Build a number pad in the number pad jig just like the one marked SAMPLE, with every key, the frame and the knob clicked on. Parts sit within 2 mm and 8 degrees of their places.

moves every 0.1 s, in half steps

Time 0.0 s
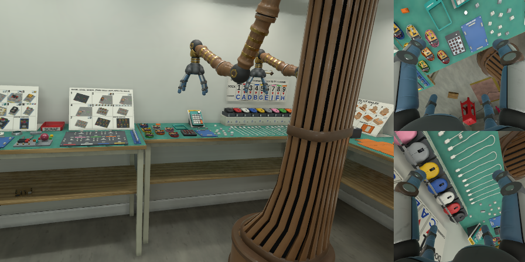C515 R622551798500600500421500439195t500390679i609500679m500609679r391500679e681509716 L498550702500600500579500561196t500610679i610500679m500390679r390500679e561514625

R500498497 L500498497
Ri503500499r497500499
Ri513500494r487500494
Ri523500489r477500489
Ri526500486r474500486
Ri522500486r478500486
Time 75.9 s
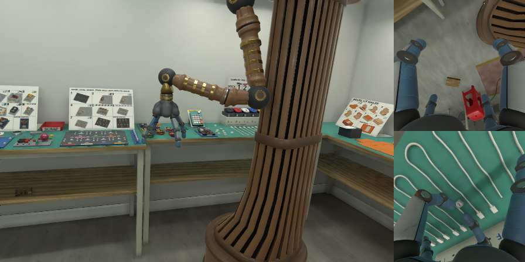C515 R678620790500600501461499592031t500475663i646500658m500525663r357500660e650539690 L468592561500600500578500562196t500610679i610500679m500390679r390500679e571537552

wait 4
R499498496
hold
hold
hold
R500510497
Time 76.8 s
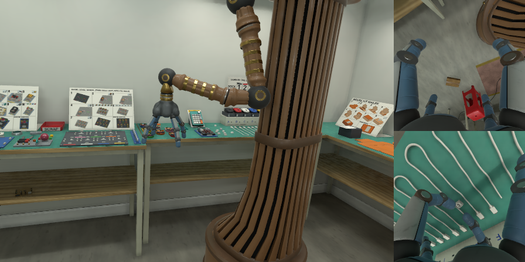C515 R678620790500600501461499592031t500475663i646500658m500525663r357500660e650539690 L469592561500600500578500562196t500610679i610500679m500390679r390500679e571537552

R500520497499498501500
R500518497
R501510499
R500504497
hold
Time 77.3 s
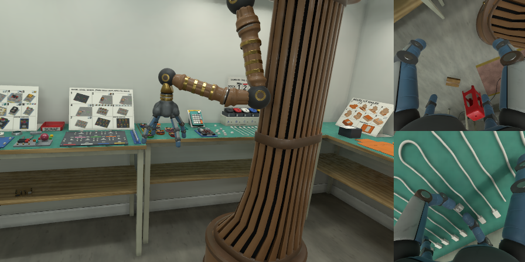C515 R678624790499600500461500592031t500475663i646500658m500525663r357500660e650539691 L469592561500600500578500562196t500610679i610500679m500390679r390500679e571537552

hold
hold
Rt500505500m500495500r497500498
hold
Rm500495500
Rt500505500m500495500
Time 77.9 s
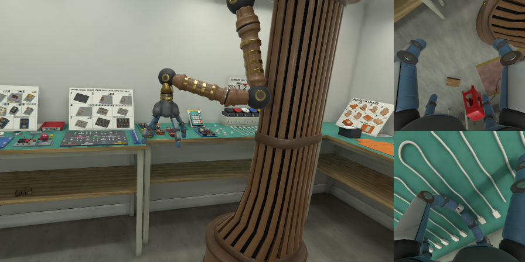C515 R678624790499600500461500592022t500479663i646500658m500521663r355500658e650539690 L469592561500600500578500562196t500610679i610500679m500390679r390500679e571537552

Rt500505500m500495500
Rt500505500m500495500
Rt500505500m500495500
Rt500505500m500495500
Rt500505500m500495500
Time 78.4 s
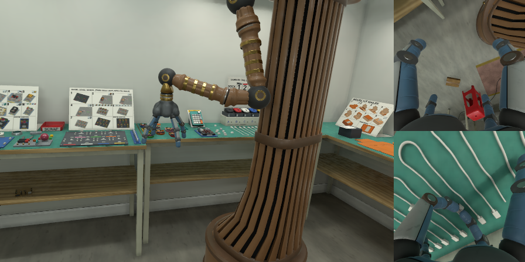C515 R678624789499600500461500592009t500486663i646500658m500515664r354500657e650539690 L469592561500600500578500562196t500610679i610500679m500390679r390500679e571537552

Rt500501499m500498498
Rt500502497i495500504m500495495r505500504
Ri493500506r508500506
Rt500504497i492500506m500494496r508500506
Rt500504498i492500506r507500505
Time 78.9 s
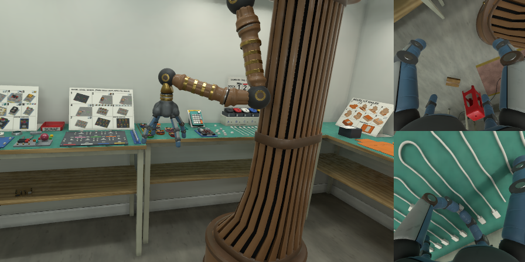C515 R678624790499600500461500592009t500486663i640500663m500514663r361500662e650539691 L468592561500600500578500562196t500610679i610500679m500390679r390500679e571537552

Ri492500506r505500504
Ri492500505r505500504
Ri492500505r505500504
Ri494500504r506500504
Rr507500504
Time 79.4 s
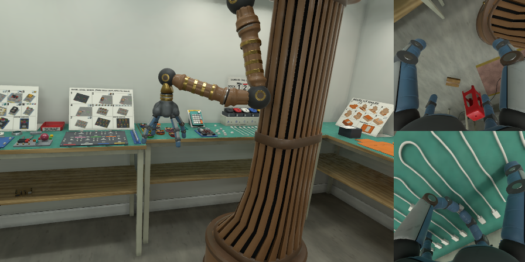C515 R678624789499600500461500592009t500486663i629500670m500515664r368500668e650539690 L469592561500600500578500562196t500610679i610500679m500390679r390500679e571537552

R501494499
R501484499500500497500
R490468493
R471450484
R447446471500494500500
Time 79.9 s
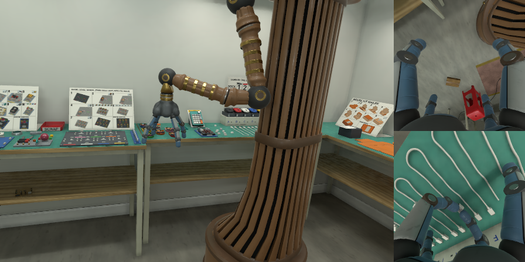C515 R675618788501600500460500592009t500486663i627500671m500515664r373500671e648540687 L469592561500600500578500562196t500610679i610500679m500390679r390500679e571537552

R420452455500482500500
R403468446500466500500
R395486443499450501500
R393498442499438501500
R393500442499430501500
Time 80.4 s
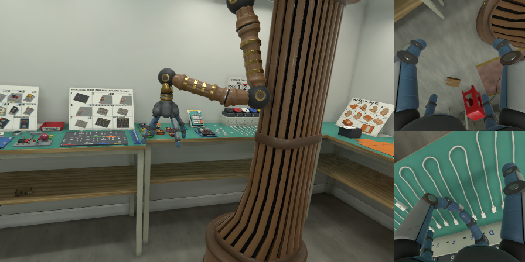C515 R649611775501600501429500571009t500486663i627500671m500514664r373500671e641543670 L468593561500600500578500562196t500610679i610500679m500390679r390500679e571537552

R396500442499424501500
R396500442499418501500
R395500441499414501500
R396500442499410501500e486500460
R397500444499408501500e486500466
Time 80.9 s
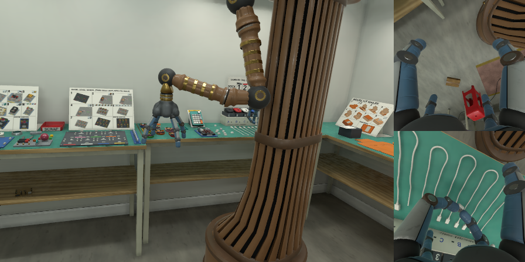C515 R619611759501600500400501497009t500486663i627500671m500514664r373500671e636544656 L468593561500600500578500562196t500610679i610500679m500390679r390500679e571537552

R399500445499408501500
R397500444499408501500
R397500444499408501500
R397500444499410501500
R397500444499412501500
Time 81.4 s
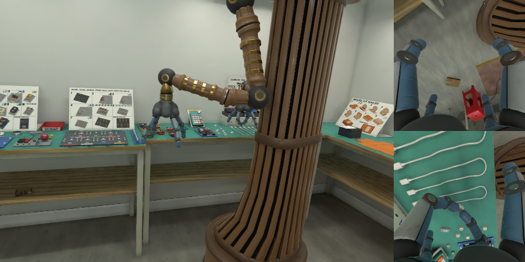C515 R590611744501600500440500420009t500486663i627500671m500514664r373500671e636544651 L468593561500600500578500562196t500610679i610500679m500390679r390500679e571537552

R397500444499416501500
R396500442500420503500
R397500444500428503500
R399500442499436501500
R397498444499446501500
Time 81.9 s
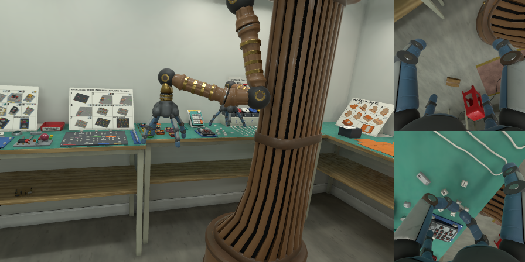C515 R560611729502600500510500401009t500486663i627500671m500514664r373500671e634544657 L468593561500600500578500562196t500610679i610500679m500390679r390500679e571537552

R397500444500458503500
R403504446500474503500
R409510449497490503500
R424514459
R448518472
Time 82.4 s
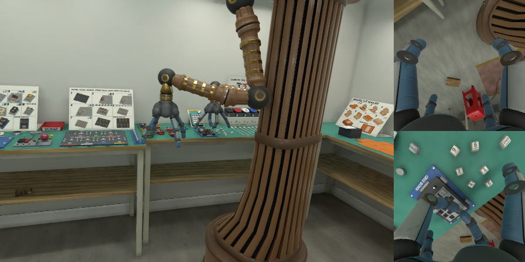C515 R534614715502600500532499405009t500486663i627500671m500514664r373500671e627543670 L468593561500600500578500562196t500610679i610500679m500390679r390500679e571537552

R471516484
R490506496
R500500500500502503500
R504498501
hold
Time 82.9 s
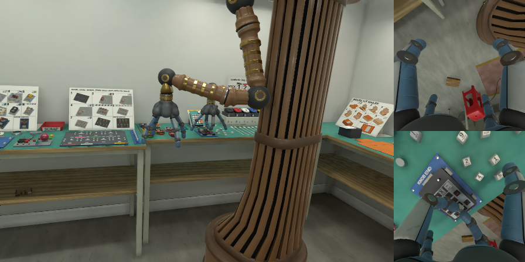C515 R530616712501600500532500405009t500486663i627500671m500514664r373500671e625543672 L468593561500600500578500562196t500610679i610500679m500390679r390500679e571537552

hold
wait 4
R504500501
hold
hold
hold
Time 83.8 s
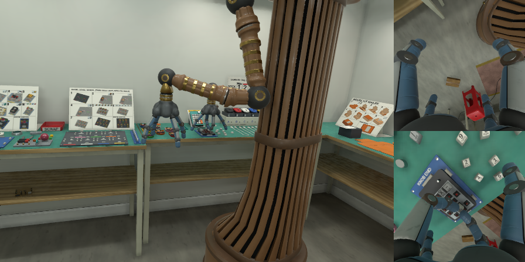C515 R530616713501600500531500405009t500486663i627500671m500514664r373500671e625543671 L468593561500600500578500562196t500610679i610500679m500390679r390500679e571537552

R503502497501498501500
R503506497
R503508500
R503508500
R503508500
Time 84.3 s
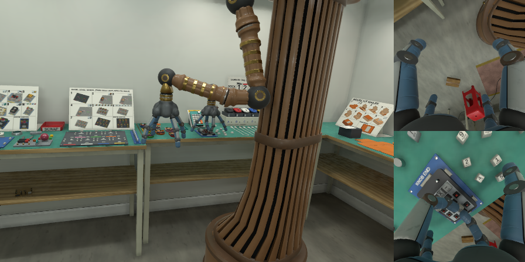C515 R530618713500600500532500405008t500487663i627500671m500514663r373500671e625543671 L468593561500600500578500562196t500610679i610500679m500390679r390500679e571537552

hold
R503502500
hold
hold
R503500500
hold
hold
hold
R503498500
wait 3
R503502500t500502499m500496498
Rt500501499m500499499
Rt500499500m500501500
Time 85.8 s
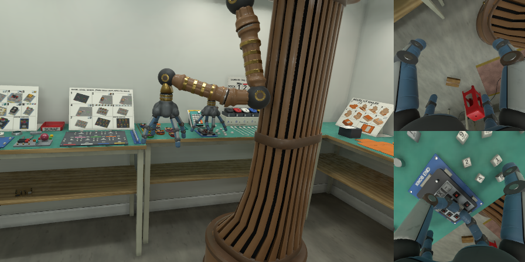C515 R530618713500600500532500405008t500487663i627500671m500514663r373500671e625543671 L468593561500600500578500562196t500610679i610500679m500390679r390500679e571537552

R503498500t500498500m500502500
R500492506503500503500t500497500m500503500
R496486515507500504500t500494500i506500496m500505500r494500496
R494490525510500504500t500490500i512500492m500510500r489500493
R493496530513500504500i515500490m500508500r485500490
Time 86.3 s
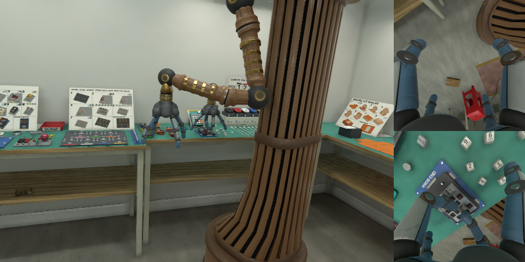C515 R529616716498600505532505405019t500480663i632500668m500519663r369500668e626543670 L468593561500600500578500562196t500610679i610500679m500390679r390500679e571537552

R494500520t500495500i512500491r487500491
R500504506504500501500i507500494
R503508500i504500496r495500496
R503510497i505500496
R503510500
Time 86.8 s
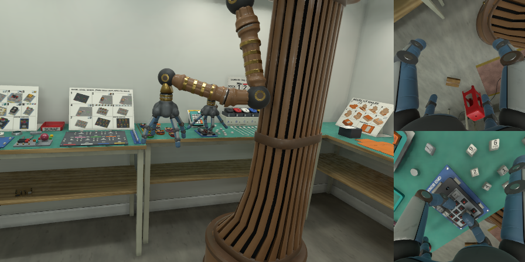C515 R528618719497600509532510406029t500475663i642500661m500524662r355500658e626543670 L468593561500600500578500562196t500610679i610500679m500390679r390500679e571537552

R503512500
R501514501i501500499m500502503
R501512501m500503504
R503510503m500504506
Rm500505506
Rm500506507
Rm500507508
R503508503
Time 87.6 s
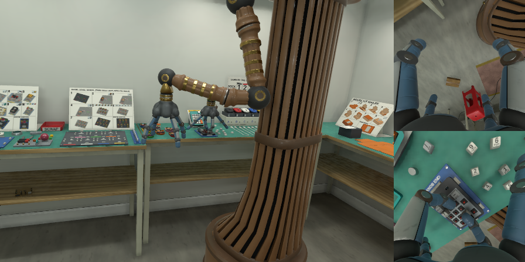C515 R528619718497600508532509406027t500475663i646500658m500522659r355500658e625543671 L468593560500600500578500562196t500610679i610500679m500390679r390500679e571537552

R504496501m500508509
R504480501m500509509
R508458500500506500500
R517442500500514500500m500502501
R540446501499532499500m500496496
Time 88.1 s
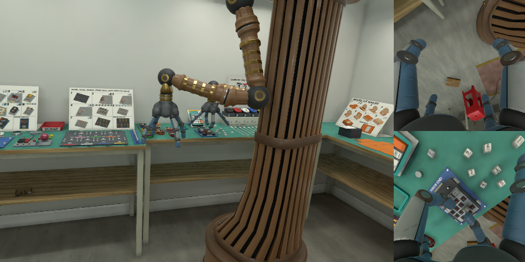C515 R530610719497600509527509404035t500475663i646500658m500530668r355500658e626543669 L468593561500600500578500562196t500610679i610500679m500390679r390500679e571537552

R562462506497552500500m500495495
R573480521494570500500m500496496
R572494536494582500500
R552500559494586500500m500499499
R529502575493584501500
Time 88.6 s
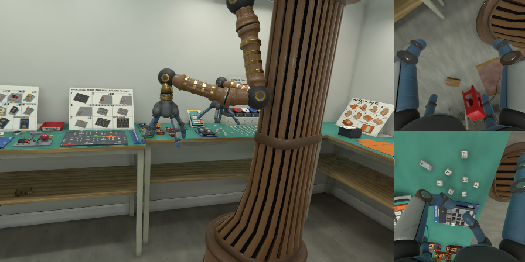C515 R546605727501600505461505408031t500475663i646500658m500525663r355500658e631544664 L468593560500600500578500562196t500610679i610500679m500390679r390500679e571537552

R513510582494578503500
R506524578496572501500
R503542558497556503500
R504556535500536503500
R504554516500518503500
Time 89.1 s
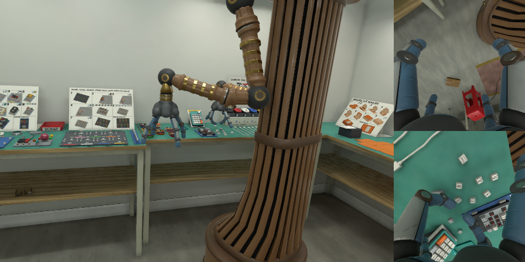C515 R548615744500600500416500446030t500475663i646500658m500525663r355500658e627542676 L468593561500600500578500562196t500610679i610500679m500390679r390500679e571537552

R501542504
R501524499
hold
hold
hold
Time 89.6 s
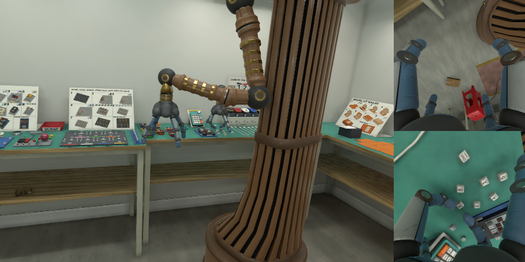C515 R548621745499600500415500448030t500475663i646500658m500525663r355500658e627542677 L468593561500600500578500562196t500610679i610500679m500390679r390500679e571537552

hold
hold
hold
R501510499501498499500
R501520499500496497500
R500518500
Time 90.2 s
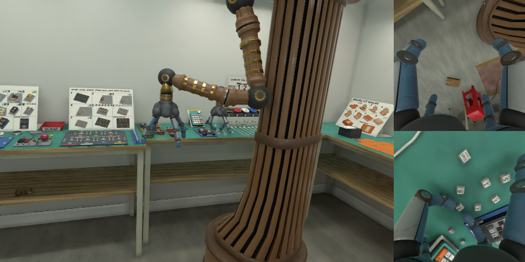C515 R548624745501600500416501446030t500475663i646500658m500525663r355500658e626542677 L468593561500600500578500562196t500610679i610500679m500390679r390500679e571537552

R500510500
R501504499
R504500499
hold
hold
Rt500503500m500497500
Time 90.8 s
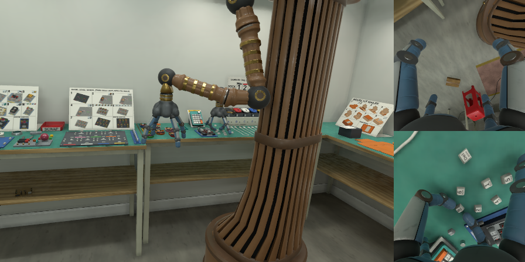C515 R548625745501600500416501446030t500475663i646500658m500525663r355500658e626542678 L468593561500600500578500562196t500610679i610500679m500390679r390500679e571537552

Rt500505500m500494500
Rt500505500
Rt500505500m500494500
Rt500505500m500494500
Rt500505500m500494500
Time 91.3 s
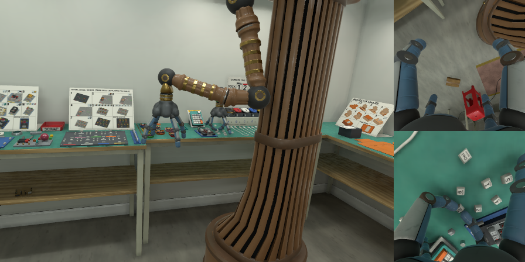C515 R548625745501600500416501446014t500483663i646500658m500517664r355500658e626542678 L468593561500600500578500562196t500610679i610500679m500390679r390500679e571537552

Rt500505500m500494499
Rt500505500m500494499
Rt500501499m500499499
Rt500502497i498500502m500495496r502500502
Rt500503497i494500505r506500505
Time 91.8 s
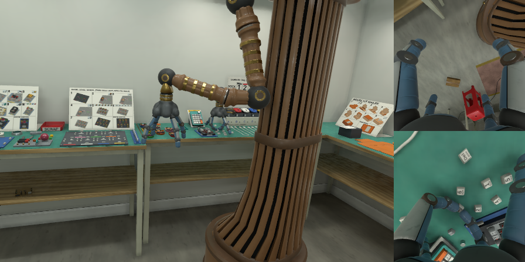C515 R548625745501600500416501446009t500485663i645500658m500514664r355500659e626542678 L468593561500600500578500562196t500610679i610500679m500390679r390500679e571537552

Ri493500506m500494496r507500506
Ri493500506r507500506
Ri492500506r507500505
hold
Ri497500502r503500502
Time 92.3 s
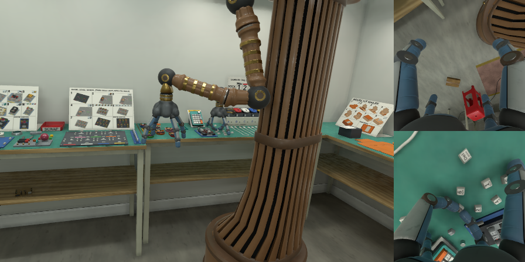C515 R548625745501600500416501446009t500485663i634500668m500514664r366500667e626542678 L468593561500600500578500562196t500610679i610500679m500390679r390500679e571537552

Ri497500502r505500503
R501498499i496500502r506500504
R501490499
R501478499i496500502r504500503
R503458492500502500500i496500502
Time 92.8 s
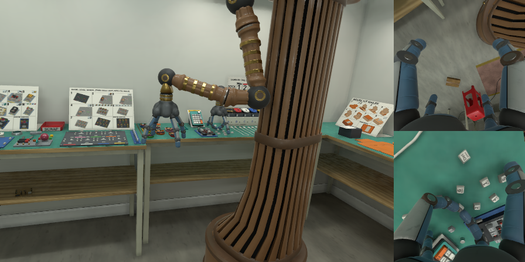C515 R548621745501600500415501447009t500485664i629500670m500514664r372500671e626542677 L468593561500600500578500562196t500610679i610500679m500390679r390500679e571537552

R502446476500506500500
R499456445499512501500r499500499
R494472414499518501500
R473488403500522500500
R449496416500524500500r501500500
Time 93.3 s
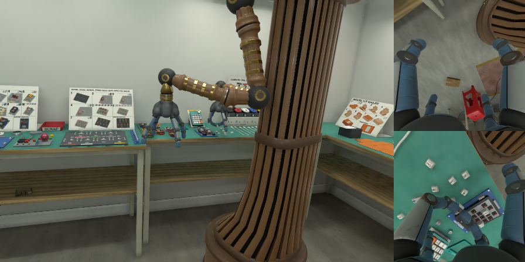C515 R543613726500600501408500461009t500485664i626500671m500514664r372500671e630543667 L468593560500600500578500562196t500610679i610500679m500390679r390500679e571537552

R431502450499520499500
R425504483497512500500
R438508499499506501500
R462512501
R484508498
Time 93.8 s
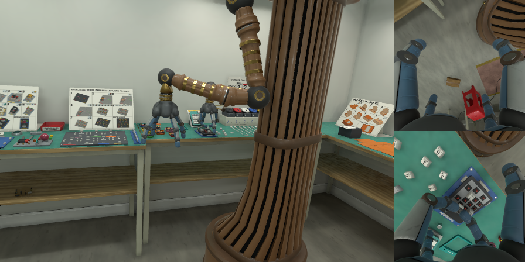C515 R527615722501600500405501469009t500485664i626500671m500514664r373500671e621541676 L468593561500600500578500562196t500610679i610500679m500390679r390500679e571537552

R497500500
R501498499
hold
hold
hold
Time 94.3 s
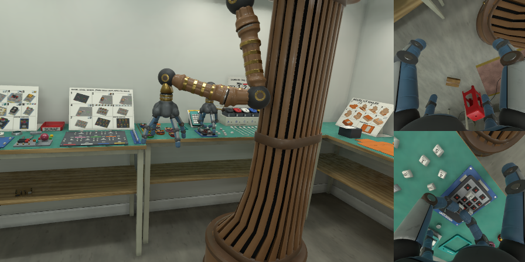C515 R527615721500600500405500469009t500485664i626500671m500514664r373500671e621541677 L468593561500600500578500562196t500610679i610500679m500390679r390500679e571537552

hold
hold
R503504500
R503510497t500504497m499495497
R503512497
R503510500
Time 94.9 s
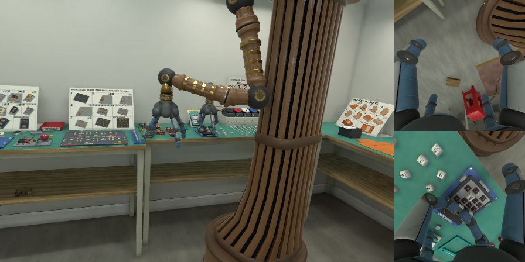C515 R527617721500600500405500469009t500485663i626500671m500514664r373500671e621541677 L468593561500600500578500562196t500610679i610500679m500390679r390500679e571537552

R503508500
R501504499
hold
hold
hold
Rt500502498m500497498
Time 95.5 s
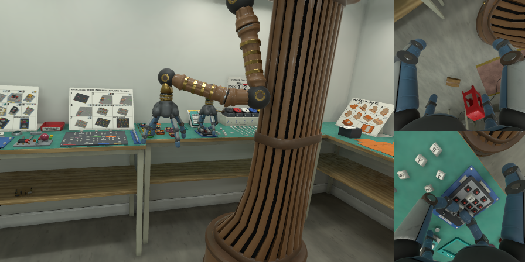C515 R527618721500600500405500469009t500485663i626500671m500514664r373500671e621541677 L468593561500600500578500562196t500610679i610500679m500390679r390500679e571537552

Rt500501500m500499500
Rt500499500m500501500
Rt500498500m500502500
Rt500497500m500503500
Rt500493500i509500495m500507500r491500495
